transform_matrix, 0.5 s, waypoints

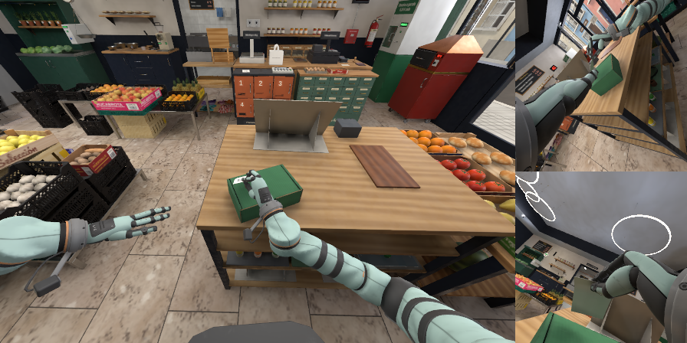R 500 9 1038, 80 46 -39, 44 0 90, 0, tips 13 33 104, 18 42 105, 3 46 104. L 353 277 993, 18 -22 -96, -59 76 -28, 24, tips 47 -87 63, 22 -118 84, 4 -129 86. Base. Camera 121 -2 1418, 74 -5 -67, -6 -100 1
right matrix: -0.418 0.437 0.796 0.500 0.886 0.002 0.465 0.009 0.202 0.899 -0.388 1.038; gripper: 0.000; thumb: 0.013 0.033 0.104; index: 0.018 0.042 0.105; middle: 0.003 0.046 0.104
left matrix: -0.791 -0.585 0.178 0.353 -0.611 0.759 -0.223 0.277 -0.004 -0.285 -0.959 0.993; gripper: 0.024; thumb: 0.047 -0.087 0.063; index: 0.022 -0.118 0.084; middle: 0.004 -0.129 0.086
base: 0.000 0.000 0.000

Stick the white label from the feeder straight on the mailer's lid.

right matrix: -0.419 0.439 0.795 0.502 0.885 0.002 0.465 0.009 0.202 0.899 -0.389 1.037; thumb: 0.014 0.038 0.103; index: 0.017 0.038 0.104; middle: 0.003 0.044 0.103
left matrix: -0.791 -0.585 0.176 0.354 -0.611 0.760 -0.223 0.275 -0.004 -0.284 -0.959 0.993; index: 0.022 -0.119 0.083; middle: 0.004 -0.129 0.085
base: 0.026 -0.144 0.189
